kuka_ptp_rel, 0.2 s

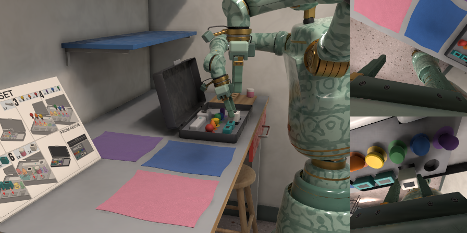R joints 108 23 -106 110 -94 87 -113, 373 -47 69, -36 8 -93, -21 -98 0, 41. L joints 18 129 4 121 156 -93 54, 383 376 267, 0 0 -100, 0 -100 0, 110. Torso joints 222. Base. Camera 438 1433 469, 11 -96 -27, -99 -11 -1

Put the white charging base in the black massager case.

R: PTP_REL {A1 -0.46, A2 -0.14, A3 -0.28, A4 -0.25, A5 -0.32, A6 -0.37, A7 0.02}
R: GRIP(34.7)
